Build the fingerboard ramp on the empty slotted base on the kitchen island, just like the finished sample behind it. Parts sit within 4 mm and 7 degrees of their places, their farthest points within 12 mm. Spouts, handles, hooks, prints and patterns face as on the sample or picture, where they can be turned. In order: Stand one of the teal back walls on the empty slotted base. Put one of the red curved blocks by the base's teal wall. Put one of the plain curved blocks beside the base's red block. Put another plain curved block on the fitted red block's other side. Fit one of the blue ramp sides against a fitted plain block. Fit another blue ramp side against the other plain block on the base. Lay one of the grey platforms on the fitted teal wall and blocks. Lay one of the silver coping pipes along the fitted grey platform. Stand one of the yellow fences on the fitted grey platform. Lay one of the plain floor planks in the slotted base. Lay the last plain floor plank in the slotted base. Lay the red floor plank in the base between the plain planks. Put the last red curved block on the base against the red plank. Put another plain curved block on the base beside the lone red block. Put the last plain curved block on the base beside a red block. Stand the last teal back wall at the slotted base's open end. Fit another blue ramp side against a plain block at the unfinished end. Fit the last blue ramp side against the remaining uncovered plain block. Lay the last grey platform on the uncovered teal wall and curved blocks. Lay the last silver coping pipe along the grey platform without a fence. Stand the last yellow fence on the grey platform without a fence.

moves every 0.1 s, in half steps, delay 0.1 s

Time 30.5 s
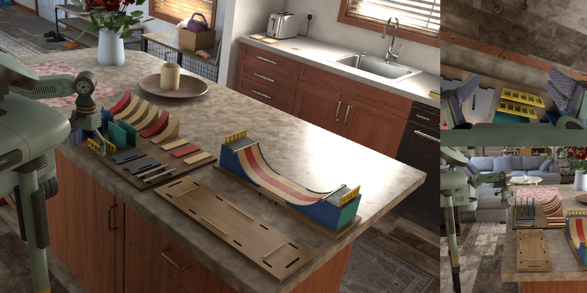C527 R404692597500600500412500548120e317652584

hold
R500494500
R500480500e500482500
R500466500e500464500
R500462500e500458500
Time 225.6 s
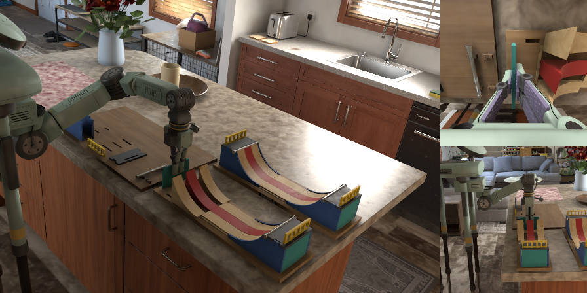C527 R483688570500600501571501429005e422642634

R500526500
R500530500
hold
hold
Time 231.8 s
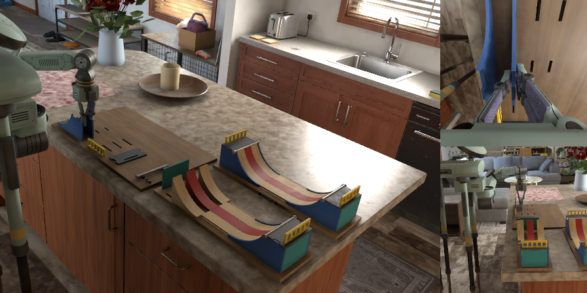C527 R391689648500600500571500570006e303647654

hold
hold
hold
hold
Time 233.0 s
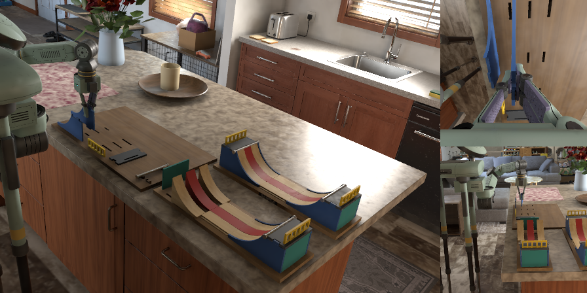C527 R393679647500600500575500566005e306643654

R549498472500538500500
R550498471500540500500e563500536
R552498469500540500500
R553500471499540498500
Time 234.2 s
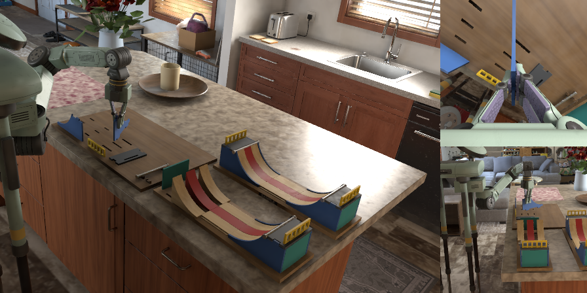C527 R424678628499600500599501487005e347640669

R552500469502540499500
R552498469500540500500
R553498471499540498500
R552498469499540498500
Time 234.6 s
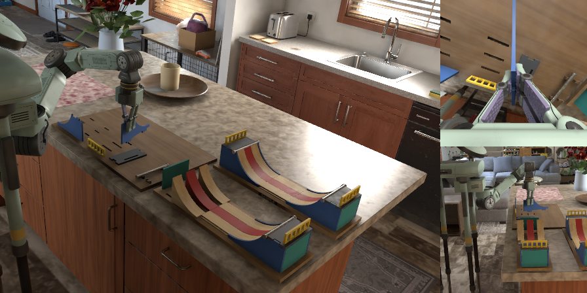C527 R437678621499600500590501455005e363641669

R552498469499540498500
R552498469500540500500
R552500472502538499500
R553498471502540499500
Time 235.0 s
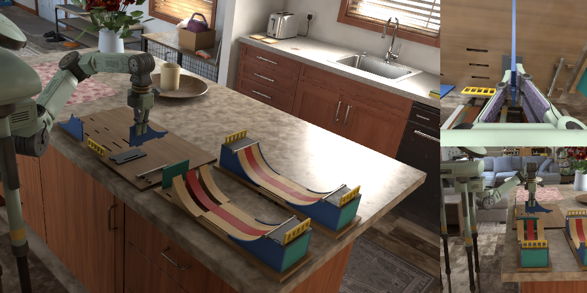C527 R447678615499600500573501432005e377642667

R552498469499540498500
R552498469499540498500e563516481
R552500469500540500500
R552500469502540499500
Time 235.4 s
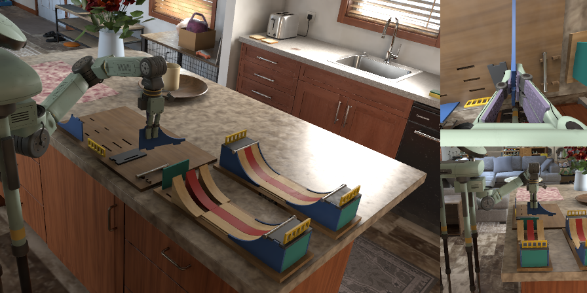C527 R458677609500600500551500414005e390644663

R552498469502540499500
R552498469499540498500
R553498471499540498500
R552498472499540498500
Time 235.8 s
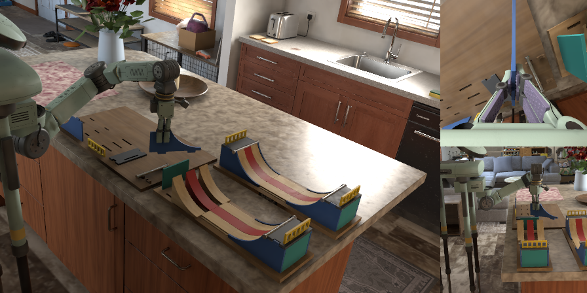C527 R469677602499600500523500403005e402646657

R550498471502540499500
R552498469502540499500
R554498468500540497500
R552498469499540498500
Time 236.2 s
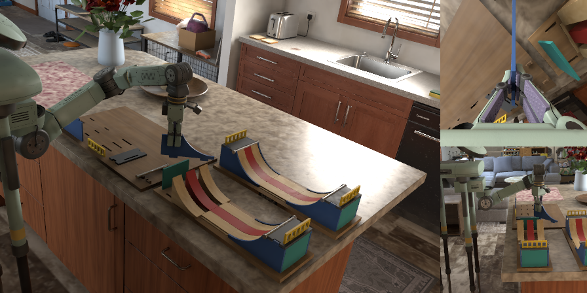C527 R480677596499600501495501400005e413647649

R552500469500542500500
R553500471500540500500
R552498469500540497500
R552498469500540497500
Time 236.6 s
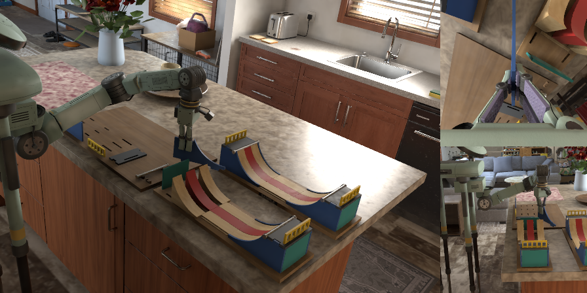C527 R491677590499600500466500406005e422648639

R552496469500542497500
R553498471500540500500
R550500471500538500500
R541504475500532497500
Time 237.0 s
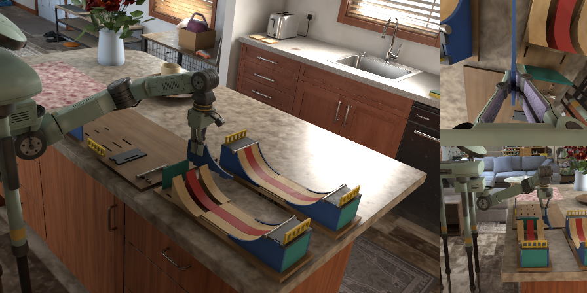C527 R502676583499600500441500419005e429649628

R531510482500524497500
R518520491500514497500
R509526496499506498500
R504520499500502500500
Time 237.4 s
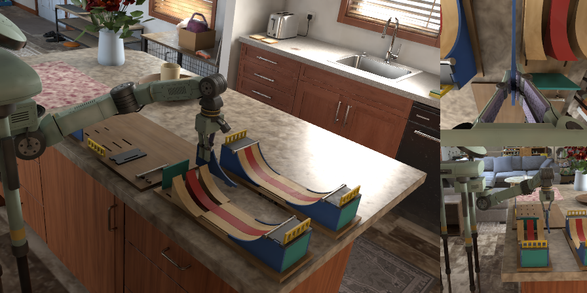C527 R507679580500600501429501429005e433650620

hold
R499500498500500500500
hold
hold
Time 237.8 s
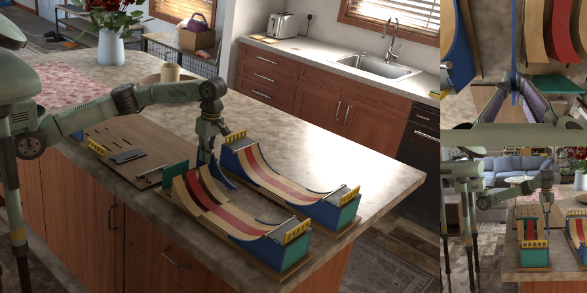C527 R508681580500600501429501430005e434651621

R496506495502500503500
R495514489506500505500
R491522482509500508500
R488522477510500510500
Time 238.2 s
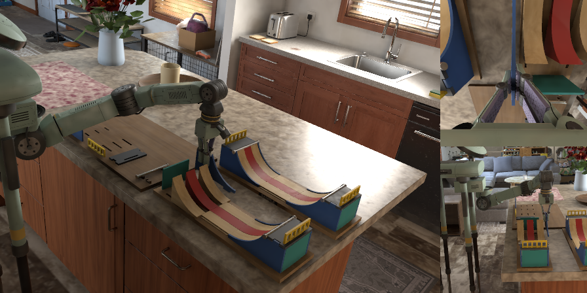C527 R507683579498600503429501430005e434652620

R485516476
R481506477e497488500
R479502478498502501500e492484506
R478500477
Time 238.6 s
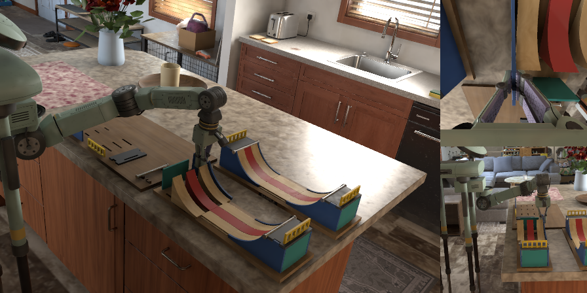C527 R504686575496600508431503428005e435652618

R483500480
hold
hold
hold
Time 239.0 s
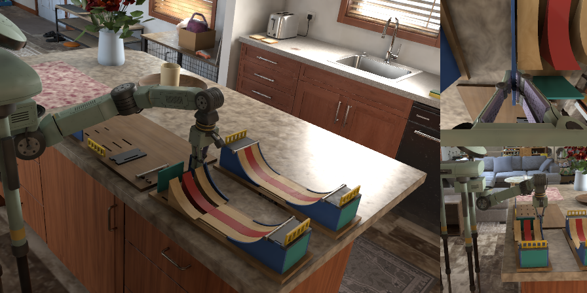C527 R502686572495600508430502429005e434650618

R501500502
R505500506497502500500
R503500508494500495500
R499498508491496492500
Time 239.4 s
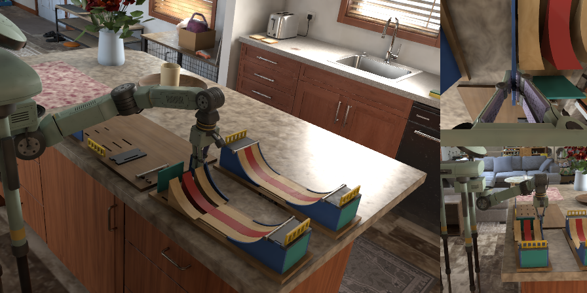C527 R502686573495600506429501429005e434650618

R494496509491494492500
R495498506492496493500
hold
hold
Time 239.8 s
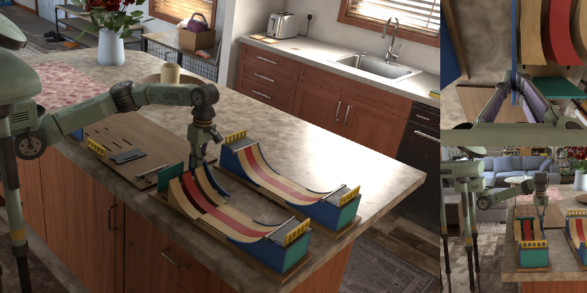C527 R501685575501600501431501427005e432651625

R500498500
hold
hold
hold
R498504494498500501500
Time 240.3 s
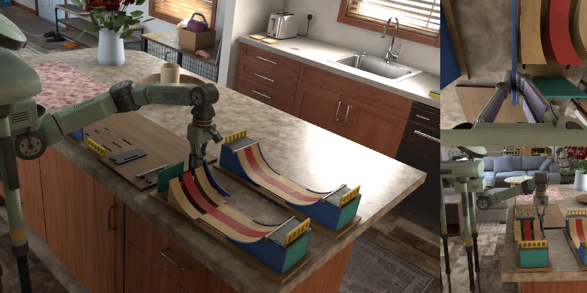C527 R501685575501600501431501427005e431651625

R493506488497502502500
R488506484
R484504482
R483502483
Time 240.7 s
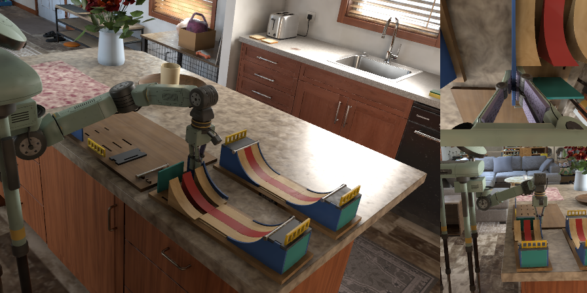C527 R500686572500600499431499428005e432651625

R487500485
R491498492
R498498497
R500500500
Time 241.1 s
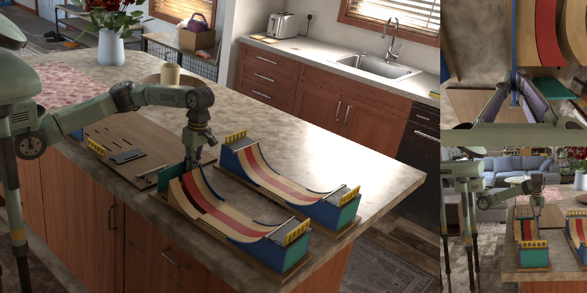C527 R497686570500600499431499428005e431651626

hold
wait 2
R499500498
R498500497500498500500
R498500497
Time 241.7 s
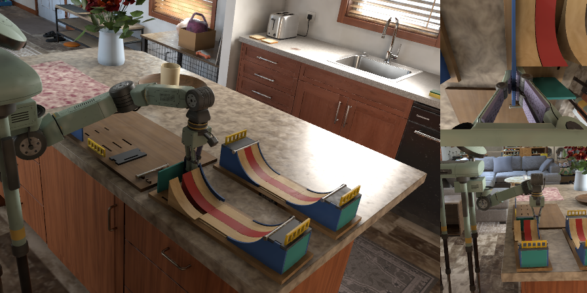C527 R497686569499600499431499428005e431651626

hold
hold
R497506500
R497510500
R500514500
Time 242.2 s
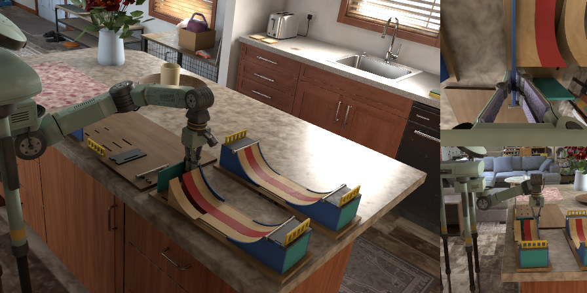C527 R497687569500600499431499427005e431651626

R500512500
hold
hold
hold
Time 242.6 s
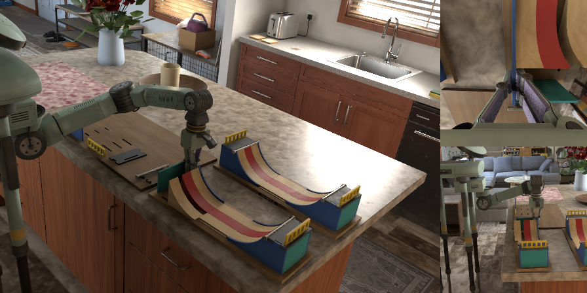C527 R497688569500600499432499427005e431652627

R501514502
R501522502502500503500
R501528502
R500528500504500505500
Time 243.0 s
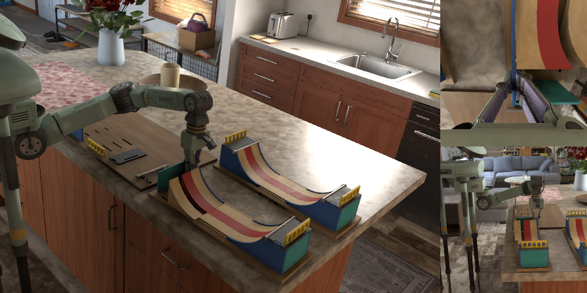C527 R497690569500600499432499427005e431653627

R501530502
R501528502
R501524502
R501518502
R501510502
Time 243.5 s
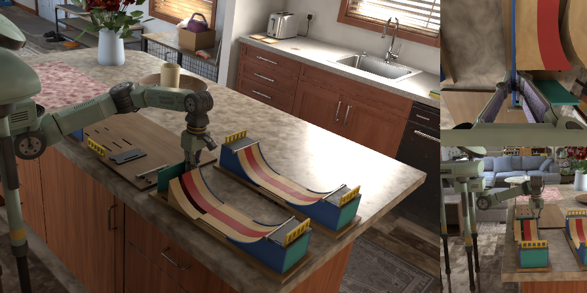C527 R497690569500600500432499427005e432653627

R501506502502500503511
R500504500
R500504500501500502500
hold
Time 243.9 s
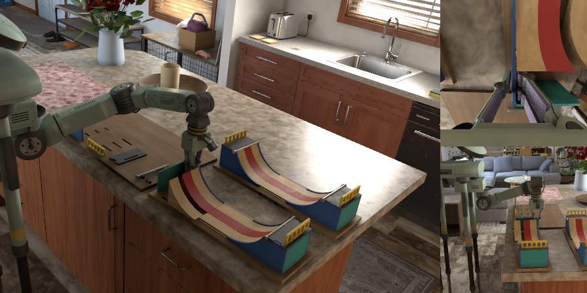C527 R497690569498600500432499427014e432653626

hold
hold
R500486500
R500466500
R500440500
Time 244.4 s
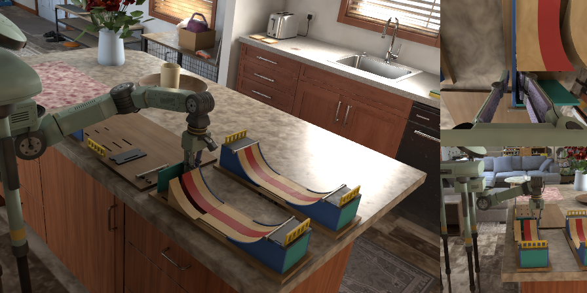C527 R497689569498600500432499427017e432652626

R496426501
R486432508
R471450518500500500504
R446474535
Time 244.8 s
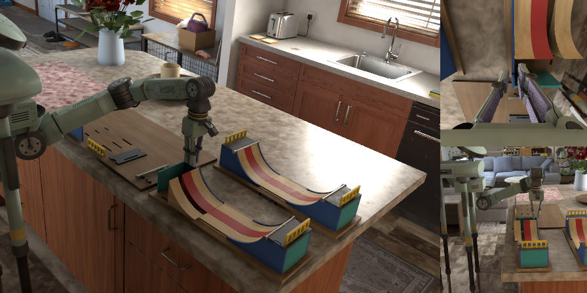C527 R496676570498600500431499427017e430646623

R425490547500502500500
R411500555
R403502561e439508592
R402502559
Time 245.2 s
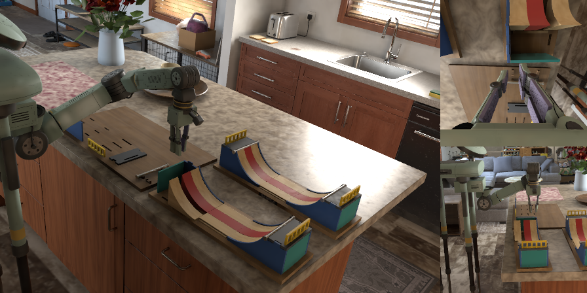C527 R482672578499600500431499428021e421644637

R401504561
R403504561
R403502561501502502500
R403502561e402492559
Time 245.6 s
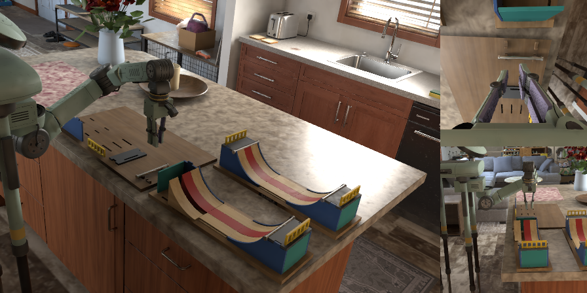C527 R462673591500600500431500428021e407646654

R404502558e396490554
R401502561
R401500561e391506545
R402502562e380504539
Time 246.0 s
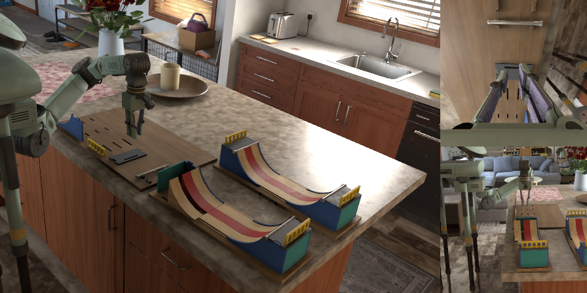C527 R442673603500600500430500428021e387646665

R401502561500502503500e368498527
R401502561e361500517
R403502561e355498505
R403500561e349500494
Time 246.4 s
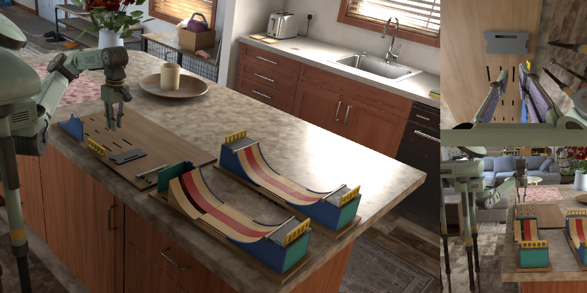C527 R422673616500600500430500429021e360646672

R402500559e343498476
R404502558500502500500e351508466
R403502561e353510452
R408500557e359504437
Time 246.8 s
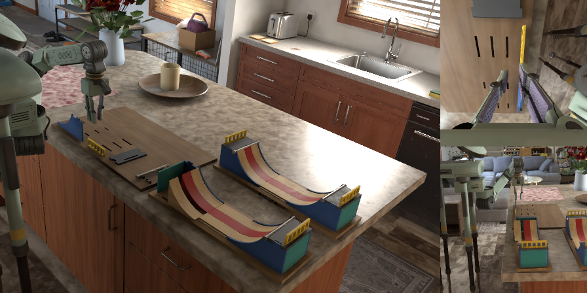C527 R402673628500600500429500429021e329647668

R418500550e378494425
R438500538e410490432
R459500525e441488447
R481500511e472490471
